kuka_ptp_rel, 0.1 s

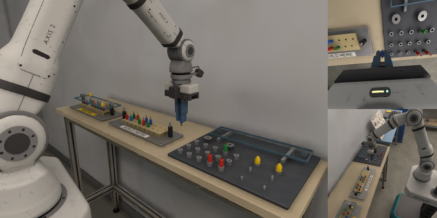R joints -6 22 110 -1 48 -2, 546 46 112, 0 -1 -100, 14 -99 1, 11. Torso joints 506. Base. Camera 48 -515 373, 58 76 -29, 80 -61 -1

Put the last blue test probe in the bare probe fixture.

PTP_REL {A1 -2.76, A2 0.29, A3 -0.45, A4 -0.01, A5 0.18, A6 2.77}
GRIP(0.0)
